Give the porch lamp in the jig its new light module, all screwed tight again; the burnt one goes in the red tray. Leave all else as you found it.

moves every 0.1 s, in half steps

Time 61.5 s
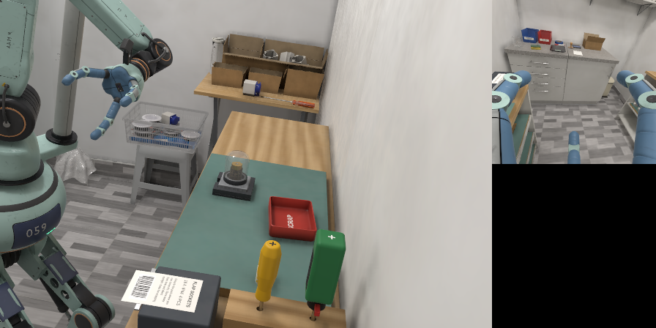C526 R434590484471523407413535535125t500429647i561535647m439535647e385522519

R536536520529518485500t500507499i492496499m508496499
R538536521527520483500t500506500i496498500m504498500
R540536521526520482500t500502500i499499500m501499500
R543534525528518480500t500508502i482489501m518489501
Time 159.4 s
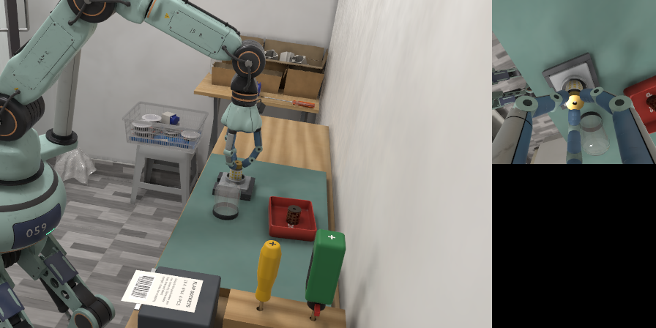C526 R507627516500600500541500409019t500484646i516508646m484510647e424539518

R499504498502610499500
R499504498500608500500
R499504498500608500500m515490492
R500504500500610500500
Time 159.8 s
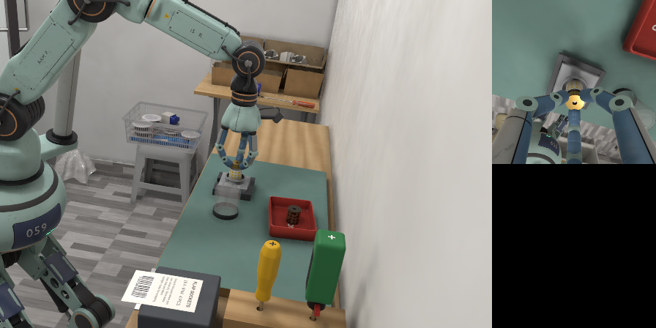C526 R508627516500600500462500407019t500484646i517508646m484509647e423539518

R499504498503608500500
R499504498502610499500
R499504498500608500500
R498504501501602502500
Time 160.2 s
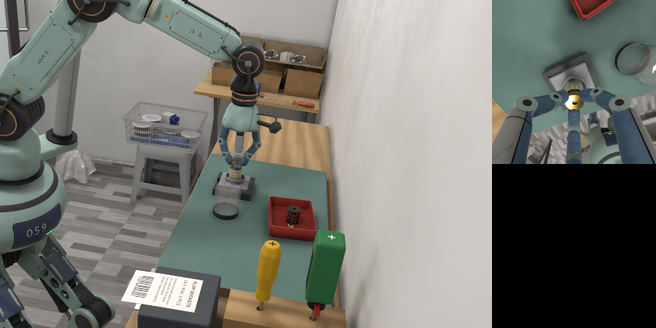C526 R508627516500600500407500463019t500483646i516508646m484509647e423539518

R498504501501564502500
R498504501500524500500
hold
Rt501513494i482492490m514490492
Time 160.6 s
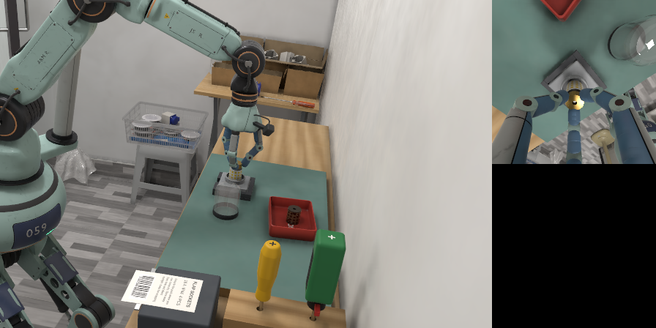C526 R508627516500600500402500481019t500483646i517508646m484509647e423539518

Rt501510495i486494493m510492494
R498502501t500503498i495498498m504497498
R498500501500498500500t500499500i501500500m499501500
R498500501500494500500t500497500i503501500m498502500
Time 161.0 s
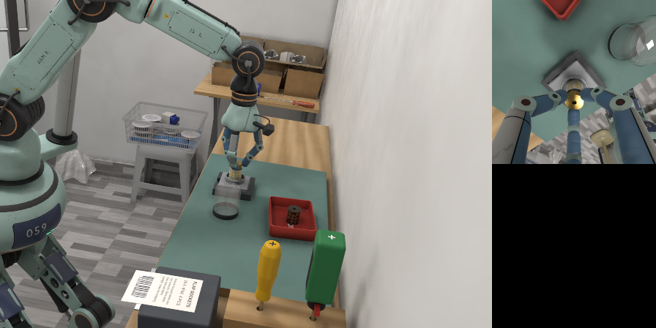C526 R507627516500600500402500480023t500481647i518508647m483510647e423539518

R498500501501486502500t500496500i504502500m496503500
R500500500500450500500t500493500i506505500m494504500
R502500499498410501500t500494500i504504500m496502500
R500500500498392501500t500497500i502503500
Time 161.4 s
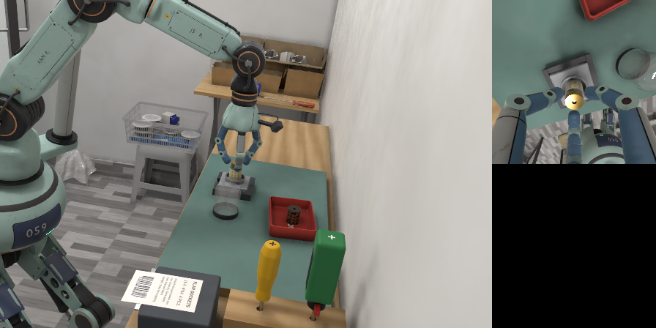C526 R507627516500600500422500437036t500474647i523513647m478513647e423539518

R500500500500390500500i500501500
R500500500500392500500
R500500500500392500500
R500500500498388501500
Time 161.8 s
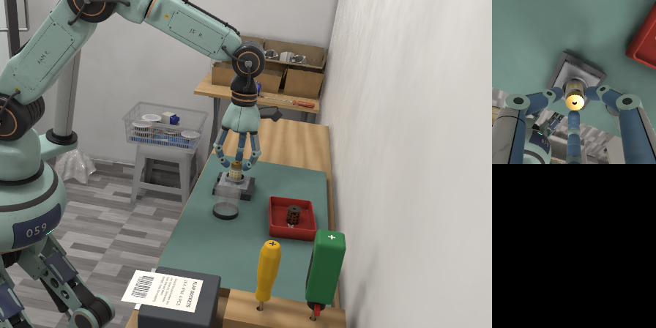C526 R507627516500600500493500400036t500474647i523513647m478513647e423539518

R500500500498388501500
R500500500500392500500
R500500500500390500500
R500500500498390501500
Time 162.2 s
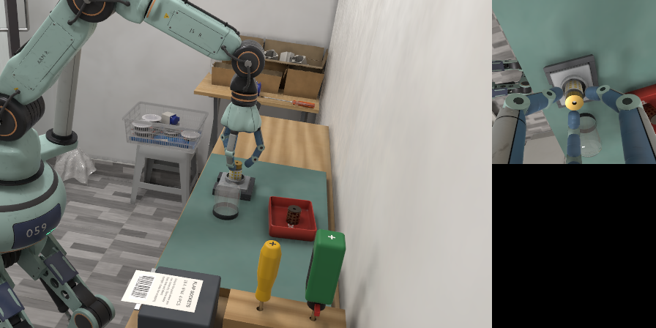C526 R507627516500600500569500428036t500474647i523513647m478513647e423539518

R500500500498390501500
R500500500500388500500
R500500500500390500500
R500500500498390501500
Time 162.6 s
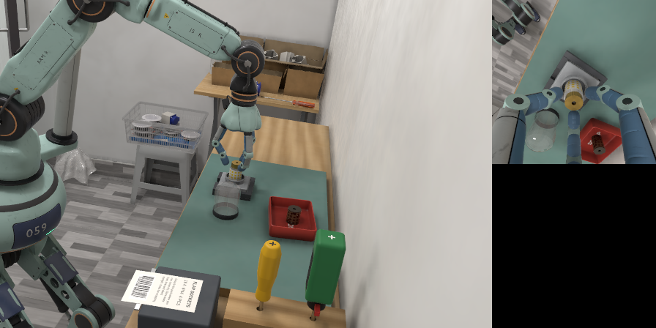C526 R507627516500600500600500502036t500474647i523513647m478513647e423539518

R500500500498390501500
R500500500498388501500
R500500500498390501500
R500500500500390500500
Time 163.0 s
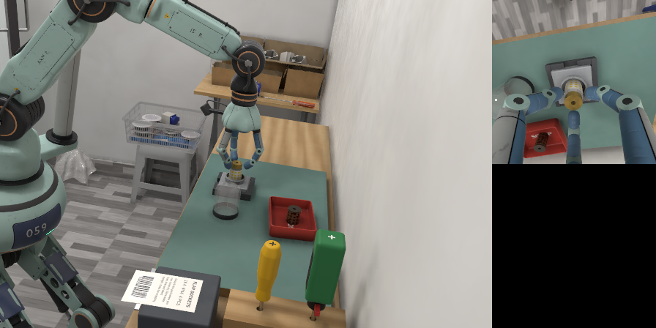C526 R507627516500600500565500576036t500474647i523513647m478513647e423539518

R500500500500390500500
R500500500498390501500
R500500500498390501500
R500500500500390500500
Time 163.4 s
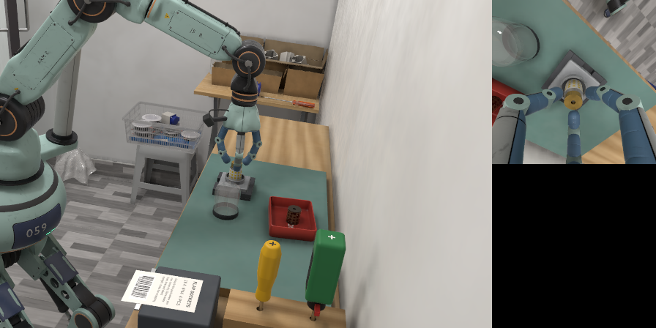C526 R507627516500600500488500599036t500474647i523513647m478513647e423539518

R500500500500390500500
R500500500498390501500
R500500500498390501500
R500500500500390500500
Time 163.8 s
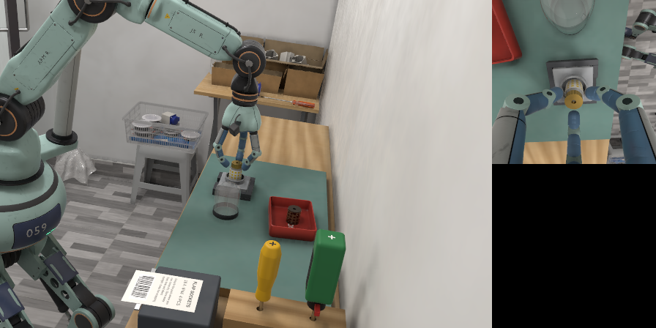C526 R507627516499600500419500558036t500474647i523513647m478513647e424539518

R500500500500398500500
R500500500499436498500
hold
R500500500500496500500
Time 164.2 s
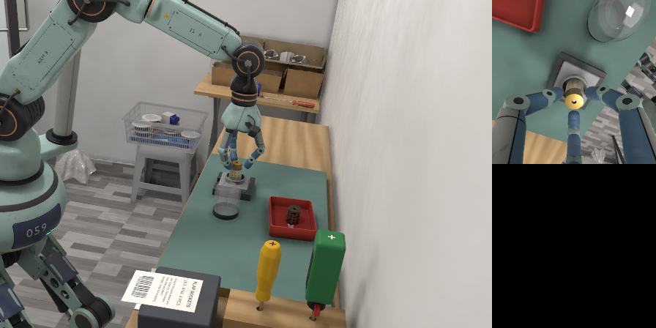C526 R507627516500600500403500523036t500474647i523513647m478513647e423539518

hold
hold
Rt500506500i495497500m505497500
Rt500512500i489494500m510494500
Rt500504500i496498500m503498500
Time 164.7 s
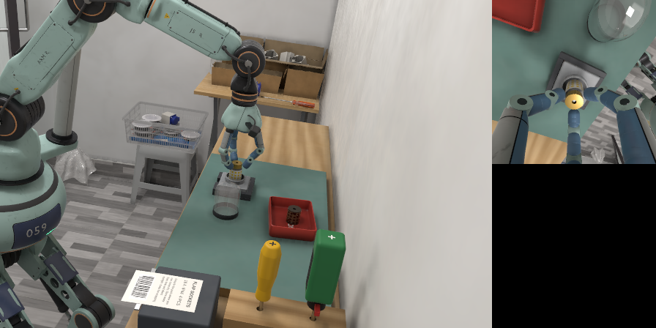C526 R507627516500600500403500523026t500480647i519511647m482510647e423539518

Rt500504498i494496497m507496497
Rt500508495i489493493m511494493
Rt500513494i484491491m516491491
R500500500500508500500t500508496i490494495m509495495
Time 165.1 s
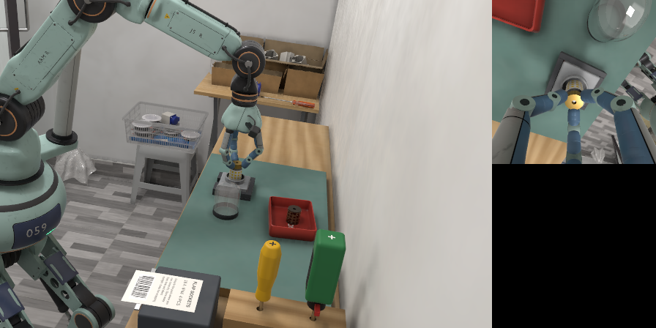C526 R507628516500600500403500523020t500482646i516509646m485508646e423539518

R500498500500544500500
R500498500500582500500t500507497
R500500500502600499500t500508497i489495495m509494495
R499500498502602499500t500510496i488494494m511493494
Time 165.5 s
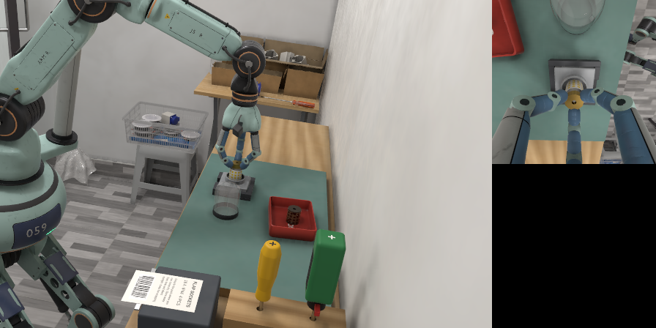C526 R508628516500600500426500567020t500481646i517509646m485509645e423539518

R499498498500604500500t500511495i486493493m512492493
R500498500500604500500t500511495m513491493
R500500500502604499500i485492492
R500500500502604499500t500511495
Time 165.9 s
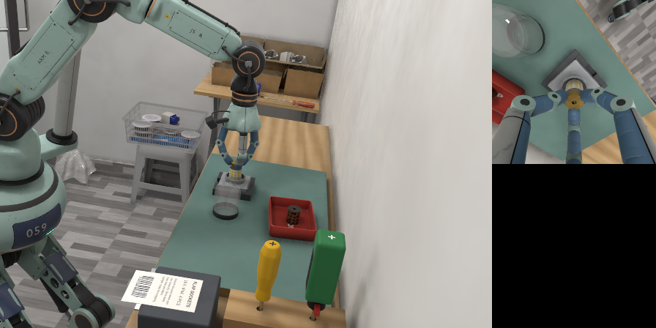C526 R508628516500600500495500600020t500482646i516509646m485509646e423539518

R498500501501604502500
R498500501501604502500
R500500500502604499500
R500500500502604499500
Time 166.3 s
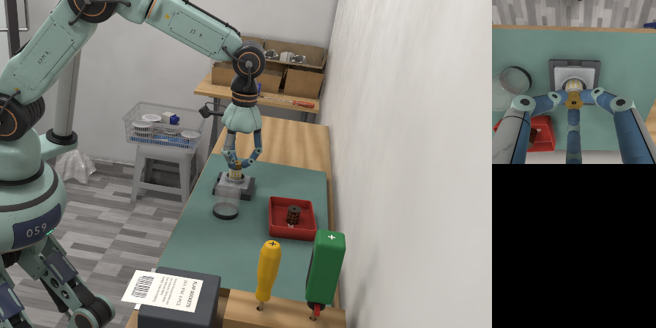C526 R507628516500600500567500574020t500482646i516509646m485508646e423539518

R500498500500604500500
R500498500500604500500
R500500500502604499500
R500500500502602499500
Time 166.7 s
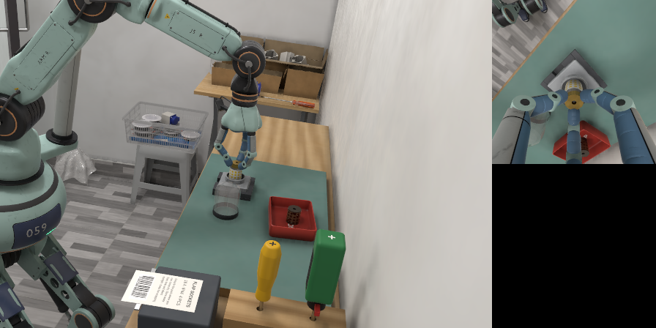C526 R508628516500600500600500505020t500482646i516509646m485508646e424539518

R500500500500604500500
R498500501500604500500
R498498501502604499500
R500498500502604499500
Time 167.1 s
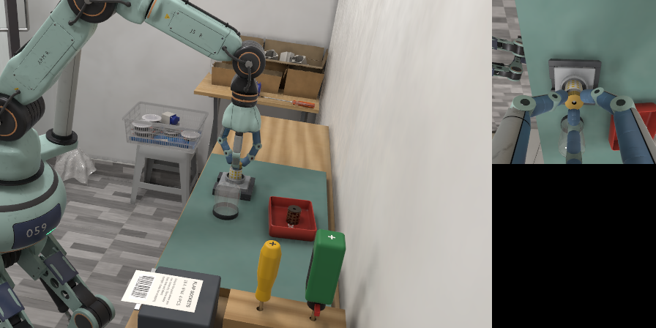C526 R507628516500600500574500433020t500482646i516509646m485509646e423539518

R500500500502604499500
R500500500500602500500
R500498500500602500500
R500498500500604500500
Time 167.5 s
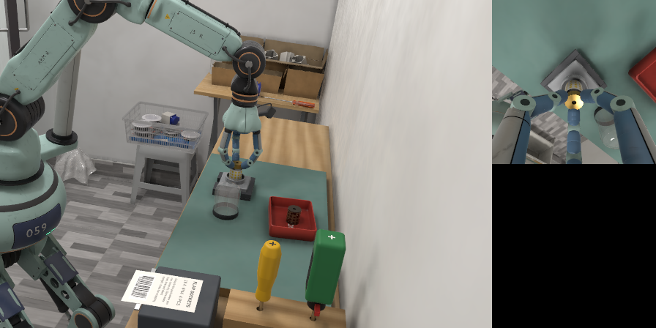C526 R507628516500600500507500400020t500482646i516509646m485508646e424539518

R500500500502606499500
R500500500502604499500
R500498500500604500500
R500498500500604500500
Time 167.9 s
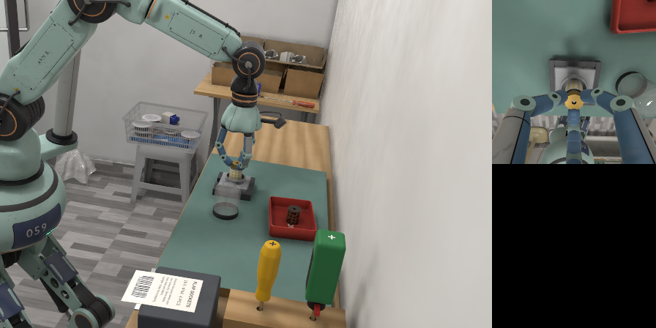C526 R507628516500600500434500425020t500482646i516509646m485508646e424539518

R500500500499604498500
R500498500500596500500
R500498500500560500500
R500500500500522500500i486492493m512490493
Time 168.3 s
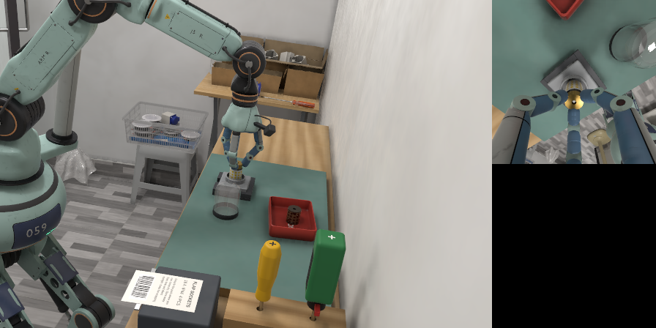C526 R508628516500600500402500480020t500482646i516509646m485508646e424539518

Rt500509496i489493494m510492494
Rt500508497i491494496m508493496
Rt500506498i493496497m506495497
Rt500502499i497499499m502498499
R500500500500498500500t500499500i501501500m499500500
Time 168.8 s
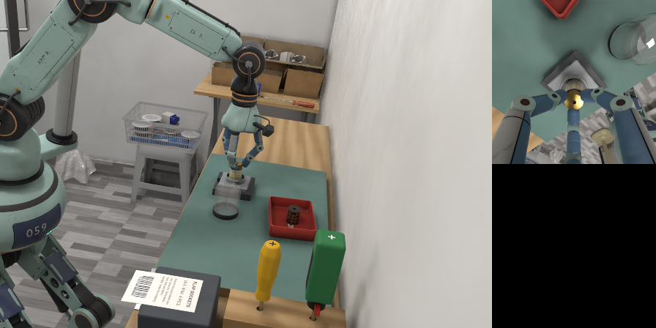C526 R507628516500600500402500482021t500481646i517509646m484508646e424539518

R500500500500494500500t500497500i502502500m498501500
R500500500500486500500t500496500i504502500m496502500
R500500500500450500500t500495500i505503500m494504500
R500500500500410500500
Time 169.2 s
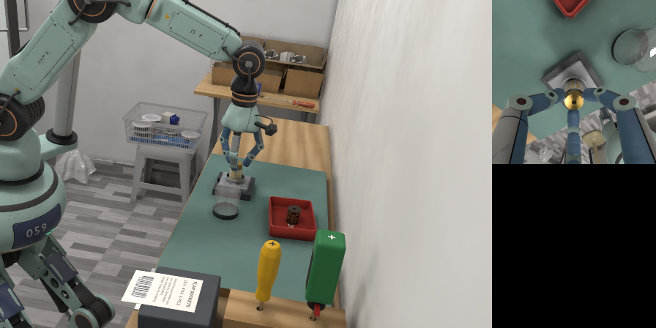C526 R507628516500600500407500464030t500476646i520511646m480511646e424539518

R499500498500392500500i502501500m497502500
R499500498498390501500
R500500500498390501500
R501500502500390500500
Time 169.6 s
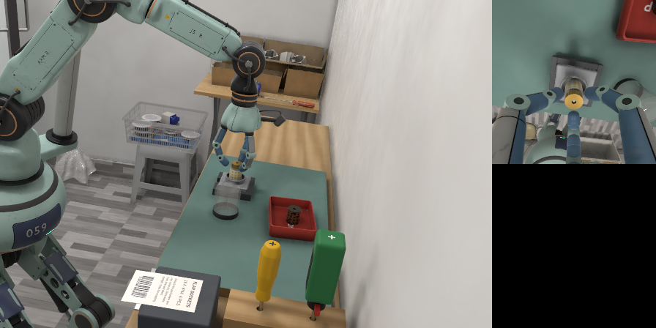C526 R507628516500600500463500407035t500475646i522513646m477512646e424539518

R500500500500390500500
R499500498500390500500
R500500500500390500500
R500500500498390501500
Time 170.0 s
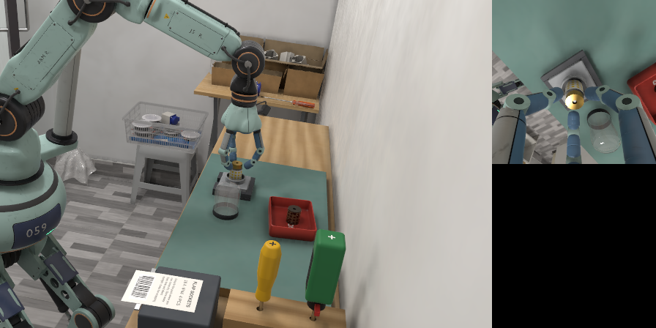C526 R507628516500600500544500410035t500475646i522513646m477512646e423539518

R500500500498390501500
R500500500500390500500
R500500500500390500500
R500500500498392501500
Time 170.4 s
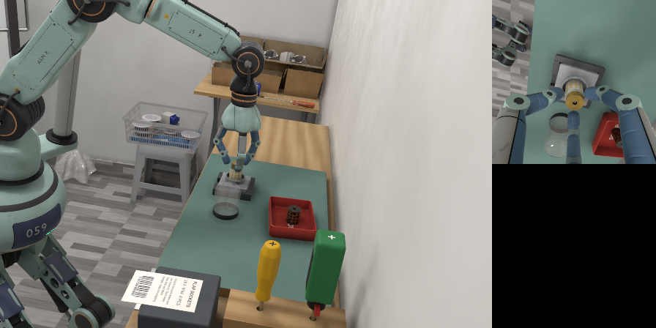C526 R507628516500600500596500472035t500475646i522513646m477512646e423539518

R500500500498390501500
R500500500500388500500
R500500500500390500500
R500500500498390501500
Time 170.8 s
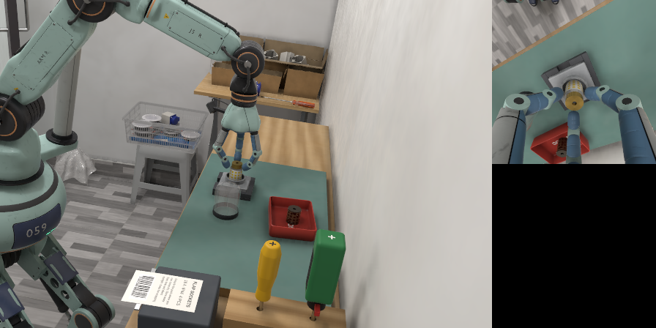C526 R507628516500600500585500552035t500475646i522513646m477512646e423539518

R501500502498390501500
R501500502498388501500
R500500500500388500500
R500500500500390500500
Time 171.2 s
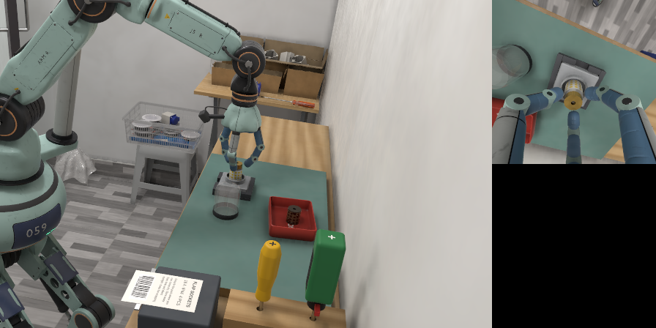C526 R507628516500600500519500598035t500475646i522513646m477512646e424539518

R499500498498390501500
R500500500498390501500
R500500500500390500500
R500500500500390500500
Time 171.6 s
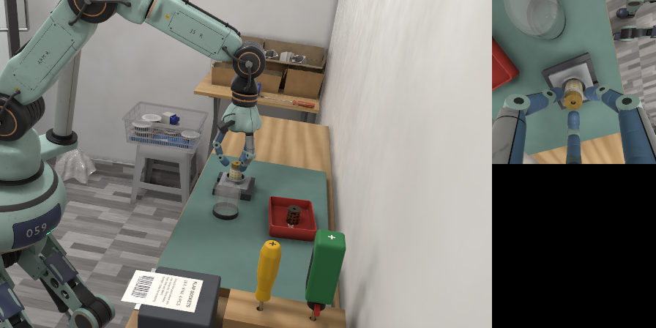C526 R507628516500600500441500580035t500475646i522513646m477512646e424539518

R500500500500388500500
R500500500500398500500
R500500500499436498500
hold
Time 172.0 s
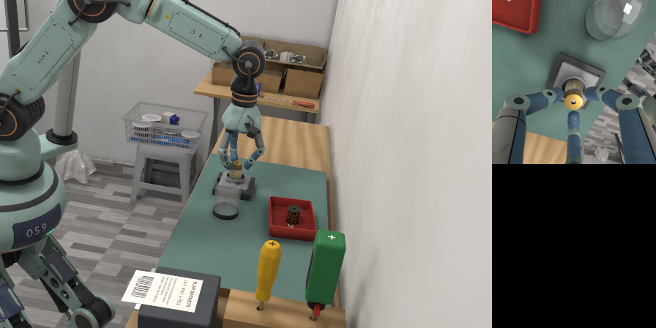C526 R507628516500600500403500524035t500475646i522513646m477512646e423539518

hold
R500500500500500500500
hold
Rt500505500i495498500m504498500
Rt500511500i490495500m510495500
Ri491495500
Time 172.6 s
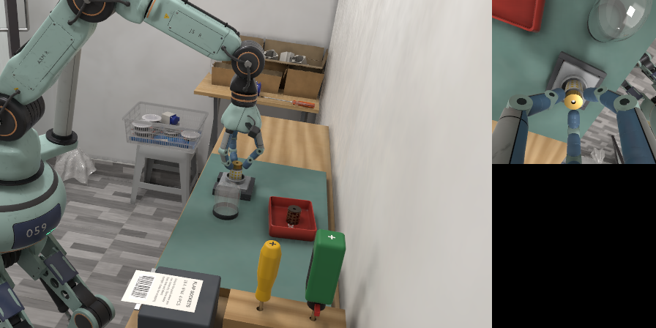C526 R507628516500600500403500522026t500479647i518511647m481511646e423539518

Rt500502499i497498499m503499499
Rt500505496i493495495m507496495
Rt500510494i487492491m513493492
R500500500500508500500t500511494
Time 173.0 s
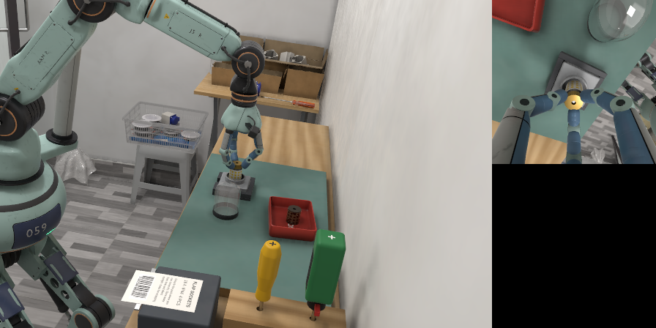C526 R507628516500600500403500522021t500481646i516509646m484509645e423539518

R500498500500544500500
R500498500500582500500m512493493
R500498500500598500500t500509496
R500498500502602499500m510492494
